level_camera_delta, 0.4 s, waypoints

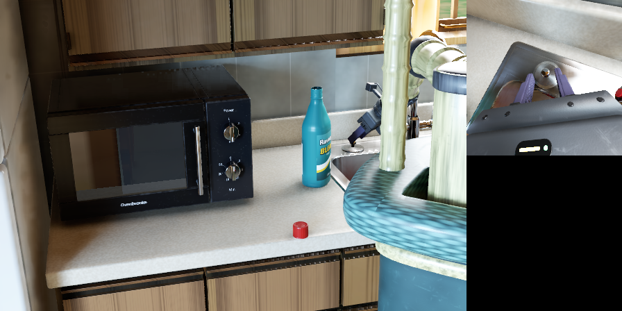R 342 695 1955, -49 73 47, 69 0 73, 41. Camera 913, -1 35 93, 100 4 0

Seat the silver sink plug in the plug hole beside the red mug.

R492515508500500500497
